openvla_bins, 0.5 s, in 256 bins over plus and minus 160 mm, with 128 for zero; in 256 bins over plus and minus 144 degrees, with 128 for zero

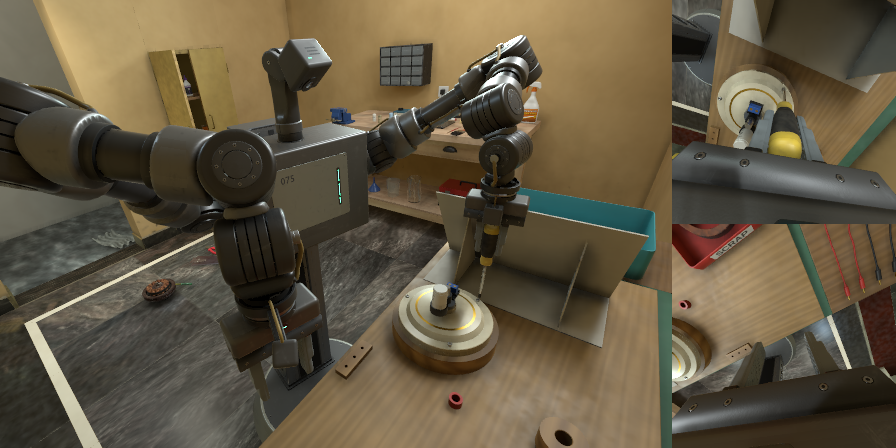R -69 206 442, 8 88 47, -82 32 -47, 56. L 329 50 699, 7 87 48, 85 19 -49, 29. Base. Camera 634, -7 -87 -48

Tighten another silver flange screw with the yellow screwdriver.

128 128 128 128 128 128 129 129 135 132 127 112 119 0 128 128 128
